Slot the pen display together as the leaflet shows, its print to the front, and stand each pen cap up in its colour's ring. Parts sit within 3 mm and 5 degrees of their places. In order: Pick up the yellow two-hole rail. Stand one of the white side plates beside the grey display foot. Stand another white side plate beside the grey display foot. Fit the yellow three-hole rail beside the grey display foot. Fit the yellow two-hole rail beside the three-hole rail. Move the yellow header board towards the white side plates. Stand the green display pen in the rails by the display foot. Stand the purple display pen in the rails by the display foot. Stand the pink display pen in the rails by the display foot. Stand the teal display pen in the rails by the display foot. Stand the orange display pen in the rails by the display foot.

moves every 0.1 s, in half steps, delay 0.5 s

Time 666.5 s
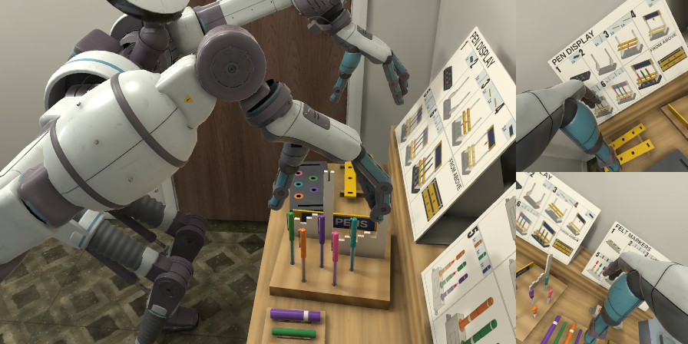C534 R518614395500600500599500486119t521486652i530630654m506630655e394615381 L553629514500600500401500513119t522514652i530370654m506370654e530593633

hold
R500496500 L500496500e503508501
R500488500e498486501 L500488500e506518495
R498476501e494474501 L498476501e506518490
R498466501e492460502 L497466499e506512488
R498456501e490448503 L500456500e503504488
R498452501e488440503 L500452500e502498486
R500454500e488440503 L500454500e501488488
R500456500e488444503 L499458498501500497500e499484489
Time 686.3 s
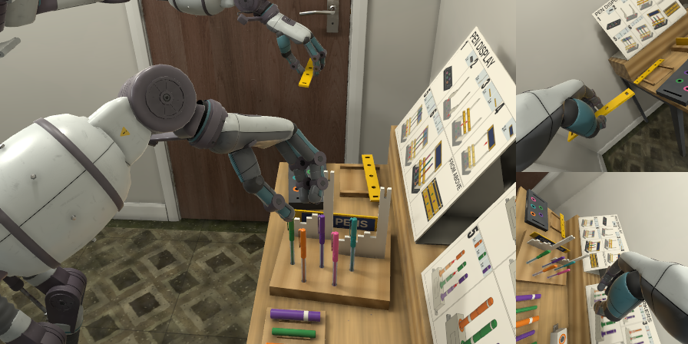C534 R509613403548582469569487571024t521536653i530580655m506580655e387604327 L520648602512599496405512530021t526433646i530391654m506393655e381589647

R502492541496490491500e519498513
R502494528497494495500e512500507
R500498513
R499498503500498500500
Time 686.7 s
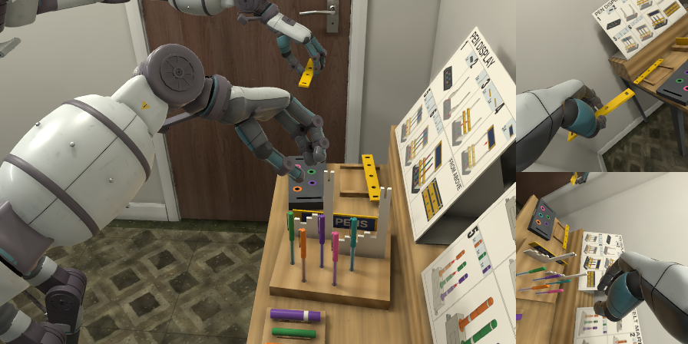C534 R512610421560574470557487581024t521536653i530580655m506580655e396605333 L520648602512599496405512530021t526433646i530391654m506393655e381589647

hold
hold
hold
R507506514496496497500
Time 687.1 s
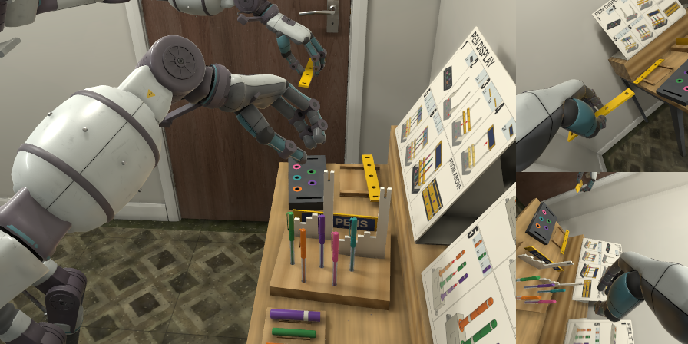C534 R513608428564571471552487584024t521536653i530580655m506580655e400604335 L520648602512599496405512530021t526433646i530391654m506393655e381589647

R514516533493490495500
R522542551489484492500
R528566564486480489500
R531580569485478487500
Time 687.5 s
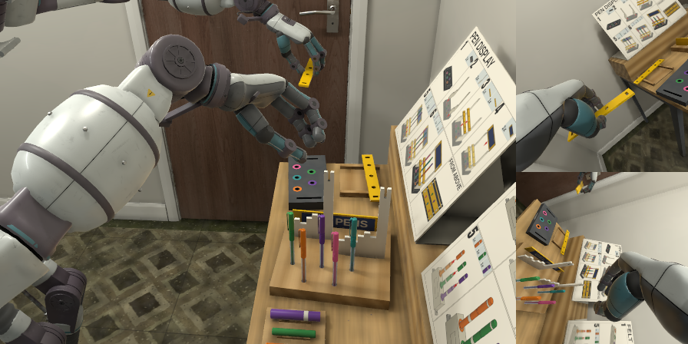C534 R513608428565571472552487585024t521536653i530580655m506580655e400604335 L520648602512599496405512530021t526433646i530391654m506393655e381589647

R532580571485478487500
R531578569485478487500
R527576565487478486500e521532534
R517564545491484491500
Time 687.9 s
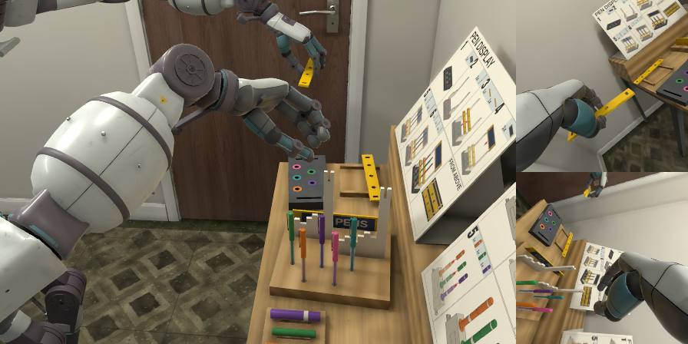C534 R518617438571565474541491591024t521536653i530580655m506580655e404610340 L520648602512599496405512530021t526433646i530391654m506393655e381589647

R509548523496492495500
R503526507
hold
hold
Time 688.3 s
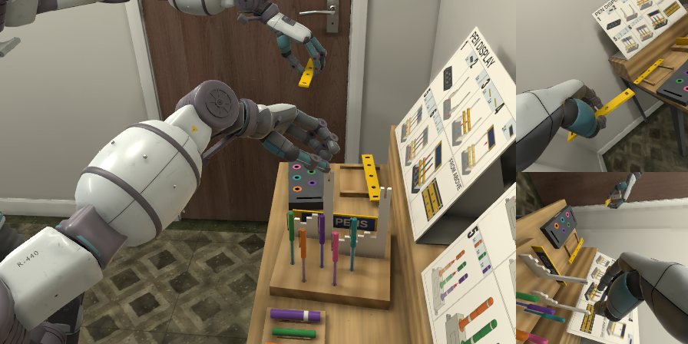C534 R525634454581555479526499597024t521536653i530580655m506580655e410619349 L520648602512599496405512530021t526433646i530391654m506393655e381589647

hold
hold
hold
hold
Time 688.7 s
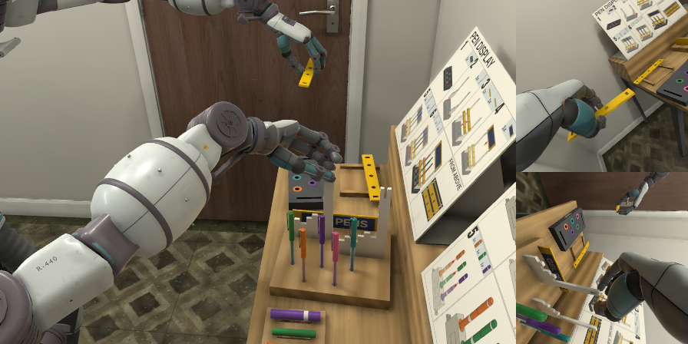C534 R526640457583553481522500597024t521536653i530580655m506580655e410621351 L520648602512599496405512530021t526433646i530391654m506393655e381589647

R495508507
R488518512499498498500
R489530510
R497536504
R501538502
R500530500
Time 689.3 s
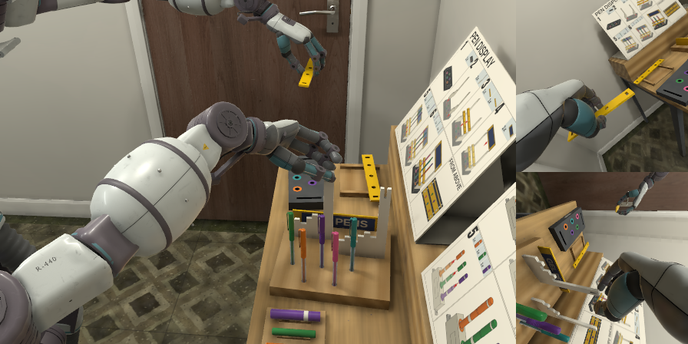C534 R526641457583553481522500597024t521536653i530580655m506580655e410622351 L520648602512599496405512530021t526433646i530391654m506393655e381589647

R500516500
hold
R500500500
hold
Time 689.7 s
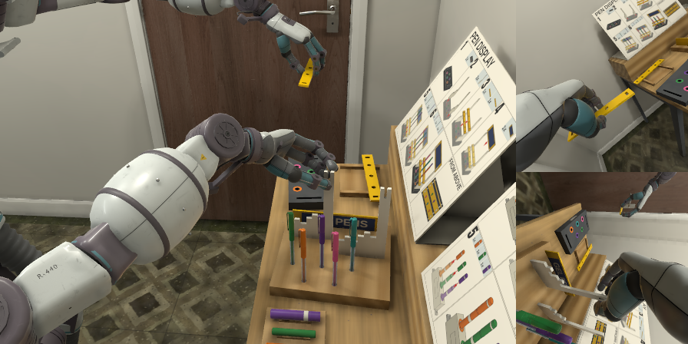C534 R524648459583552482521500598024t521536653i530580655m506580655e408626352 L520648602512599496405512530021t526433646i530391654m506393655e381589647

Rt500502500i500498500m500498500
Rt500505500i500495500m500495500
Rm500494500
Rt500504500i500495500m500494500
Rt500504500i500495500m500494500
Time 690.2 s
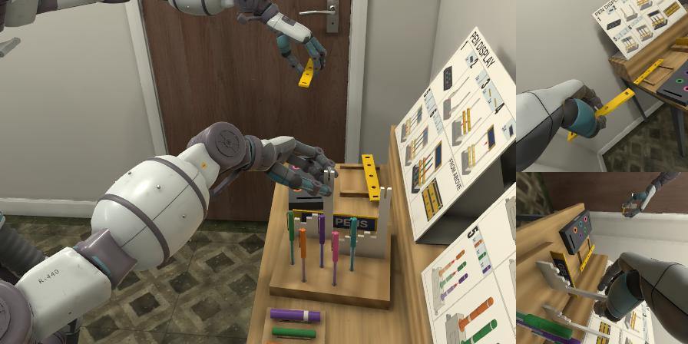C534 R524650459583552482521500598023t521536653i530580655m506580655e408627352 L520648602512599496405512530021t526433646i530391654m506393655e381589647

Rt500504500i500495500m500494500
Rt500504500i500495500m500494500
Rt500504500i500495500m500494500
Rt500499500i500494500m500499499
Rt500503499i500498499m500498499
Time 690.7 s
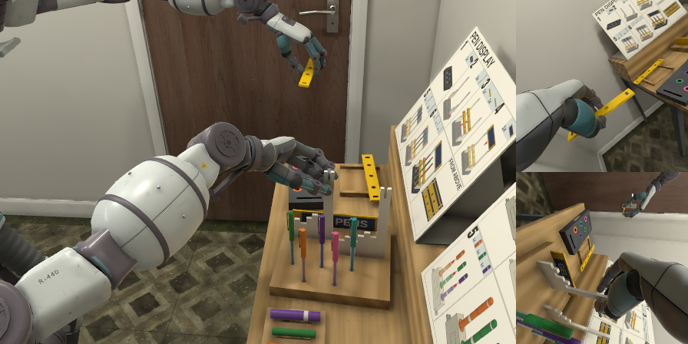C534 R524650459583552482521500598011t521542653i530573655m506572655e408627352 L520648602512599496405512530021t526433646i530391654m506393655e381589647

Rt501510497i500496498m500497498
Rt501516495i500494497m500496498
R500498500i500493497m500495498
R500484500i500492497
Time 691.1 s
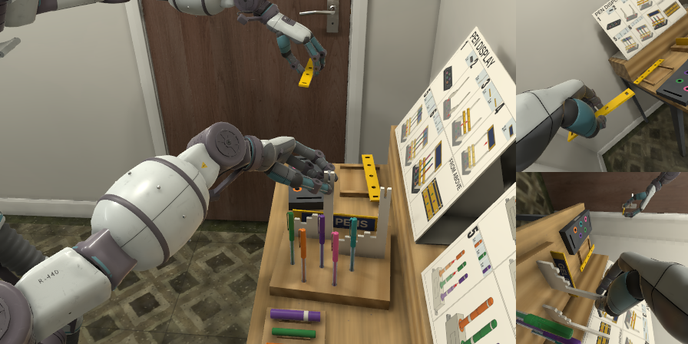C534 R524650459583552482521500598003t521544654i530568655m506567656e408627352 L520648602512599496405512530021t526433646i530391654m506393655e381589647

R500466500m501494498
R499452503
R499446507t501514496i499492497
R501438526501496502500 L500500500
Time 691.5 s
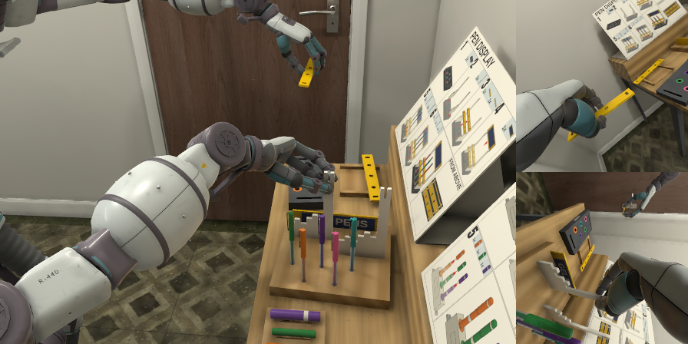C534 R524650459583552482521501598001t521546653i530567654m506567655e408627352 L520648602512599496405512530021t526433646i530391654m506393655e381589647

R504442549501492502500
R506468573500490500500
R508502585500490500500e544506550
R507522590500488500500
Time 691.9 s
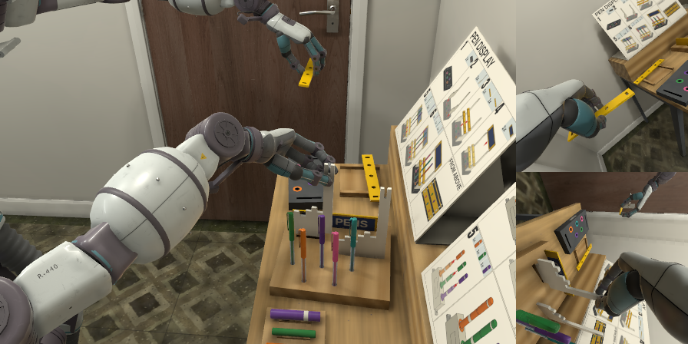C534 R524642459583552482521500598001t522546653i530567654m506567655e410623352 L520648602512599496405512530021t526433646i530391654m506393655e381589647

R507528588500488500500
R504532582500488500500
R502532574500490500500
R503530552502492499500
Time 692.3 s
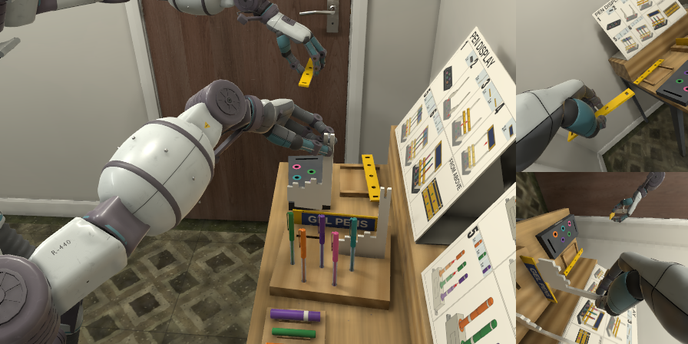C534 R525633471584553487515500599001t522546653i530567654m506567655e419621360 L520648602512599496405512530021t526433646i530391654m506393655e381589647

R501530526
R499520507
hold
R500498500
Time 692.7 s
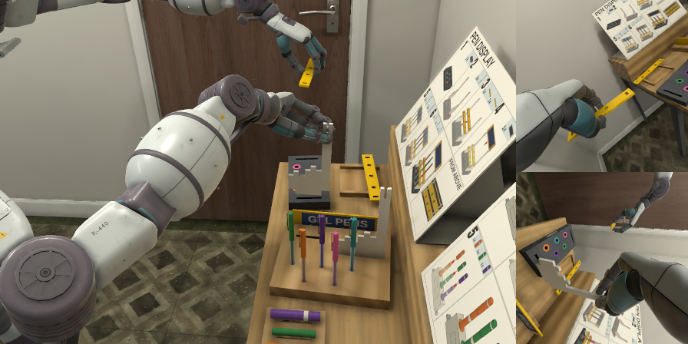C534 R526640490585553494507501600001t522546653i530567654m506567655e426625372 L520648602512599496405512530021t526433646i530391654m506393655e381589647

hold
hold
hold
hold
